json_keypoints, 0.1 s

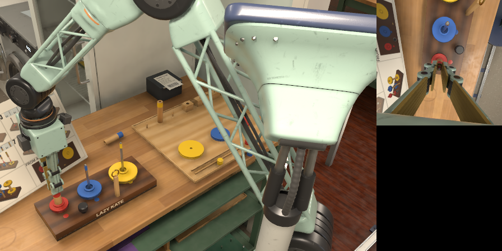R 624 356 137, 0 0 -100, -100 -1 0, 12. Base. Camera -236 603 1012, 59 -52 -62, -64 -77 4
{"arm": {"points": [624.0, 355.5, 256.6, 640.1, 355.7, 136.6, 607.7, 355.4, 136.6]}, "base": [0.0, 0.0, 0.000]}

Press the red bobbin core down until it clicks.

{"arm": {"points": [623.9, 355.4, 259.1, 640.1, 355.8, 139.0, 607.6, 355.4, 139.1]}, "base": [0.0, -0.1, 0.000]}
